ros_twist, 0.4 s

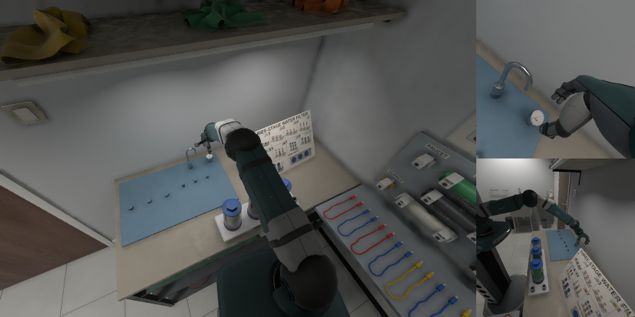R 776 203 134, -1 0 -100, 97 25 -1, 56, tips 15 11 124, 23 82 125, 6 82 126. Base. Head -10 49. Camera 18 160 893, 65 -11 -75, -17 -98 0

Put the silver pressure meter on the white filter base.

twist: {linear: {x: 0.011, y: -0.004, z: -0.003}, angular: {x: 0.00, y: 0.00, z: 0.00}}
gripper: {position: 0.056}
thumb: {thumb_x: 0.000, thumb_y: 0.000, thumb_z: 0.000}
index: {index_x: 0.000, index_y: 0.000, index_z: 0.000}
middle: {middle_x: 0.000, middle_y: 0.000, middle_z: 0.000}
cmd_vel: {linear: {x: 0.000, y: 0.000}, angular: {z: 0.000}}
head: {pan: 0.00, tilt: 0.00}
